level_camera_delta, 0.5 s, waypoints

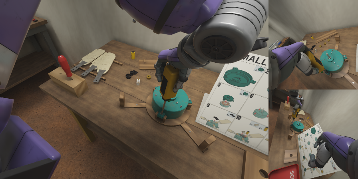R 478 169 55, 0 100 0, -34 0 94, 16, tips 17 25 106, 17 69 108, 6 44 74, -10 40 66. L 110 266 280, 0 100 0, 29 0 -96, 36, tips 15 -20 124, 21 -71 126, 4 -71 125, -13 -66 121. Base. Head 32 47. Camera 490, 0 73 68, 100 0 0

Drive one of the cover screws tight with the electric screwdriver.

R501500501500500500501t500500500i500500500m500500500r500500500 L500502496500625500485t502471492i499516496m500509497r501502499 B500500500
